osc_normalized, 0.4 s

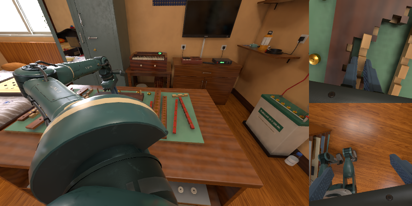R 350 -329 1141, 0 0 -100, 0 -100 0, 110. L 106 747 853, 19 3 -98, -47 -87 -12, 13. Base. Head 66 35. Camera 65 80 1229, 34 75 -57, 91 -41 0

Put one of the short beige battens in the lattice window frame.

[0.000, 0.000, 0.000, 0.000, 0.000, 0.000, -1.00, 0.004, 0.010, -0.060, -0.153, 0.066, -0.004, 0.87, 0.000, 0.000, 0.000, 0.000, 0.000]
